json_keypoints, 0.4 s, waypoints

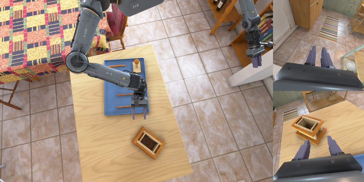R 596 -315 147, 73 -37 -58, -45 -89 1, 57. L 662 561 155, 85 -6 -53, -6 -100 0, 20. Base. Camera 705 -389 1079, -27 14 -95, 46 89 0
{"right": {"points": [509.1, -269.9, 215.7, 613.8, -280.3, 146.2, 578.7, -349.3, 146.8]}, "left": {"points": [560.3, 567.9, 218.3, 660.8, 541.0, 155.2, 663.5, 581.2, 155.1]}, "base": [0.0, 0.0, 0.000]}

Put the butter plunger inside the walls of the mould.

{"right": {"points": [427.4, -275.6, 217.2, 525.8, -240.4, 146.7, 523.7, -317.7, 147.6]}}
